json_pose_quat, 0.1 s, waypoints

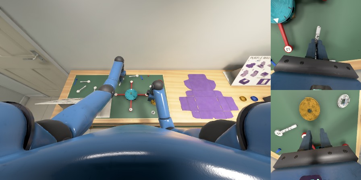R 412 -128 83, 1 10 -100, -97 25 2, 28. L 605 144 73, -23 6 -97, 30 95 -2, 10. Base. Head 0 62. Camera 95 0 830, 47 0 -88, 0 -100 0
{"right": {"position": [0.412, -0.128, 0.083], "rotation": [0.032, -0.610, 0.791, 0.037], "gripper": 0.028}, "left": {"position": [0.605, 0.144, 0.073], "rotation": [0.120, -0.153, -0.981, -0.010], "gripper": 0.010}, "base": [0.000, 0.000, 0.000], "head": [0.000, 1.078]}

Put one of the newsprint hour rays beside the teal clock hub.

{"right": {"position": [0.373, -0.181, 0.084], "rotation": [0.011, -0.535, 0.844, 0.019]}, "left": {"position": [0.593, 0.086, 0.078], "rotation": [0.110, -0.243, -0.964, -0.014], "gripper": 0.000}, "base": [0.000, 0.001, 0.000], "head": [-0.011, 1.077]}
